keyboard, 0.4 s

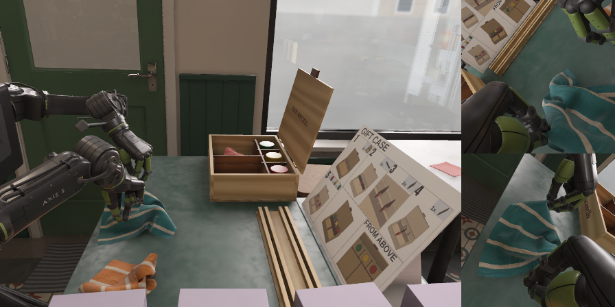R -239 452 682, -1 100 0, 13 0 99, 0, tips 15 45 123, 25 51 126, 5 50 125, -10 42 58, -21 41 53. L -247 447 859, 0 100 0, -93 0 36, 0, tips 12 -42 125, 24 -47 125, 6 -52 126, -10 -43 56, -22 -42 51. Base. Camera 1347, 1 38 92, 100 -4 0

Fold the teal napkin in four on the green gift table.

R> d3 r21 w5 e7 ring 0 0 1 little 0 -1 1 L> d1 r21 w11 q2
